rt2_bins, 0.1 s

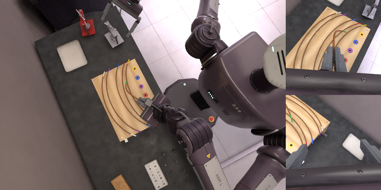R 282 -504 315, 78 15 -60, 44 -82 37, 110. L 380 -186 292, 22 -65 -73, -95 -32 0, 4. Camera 427 -101 983, -10 -15 -98, -82 58 -1

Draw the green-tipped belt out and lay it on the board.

0 128 128 128 128 128 128 0 128 128 129 128 128 128 255
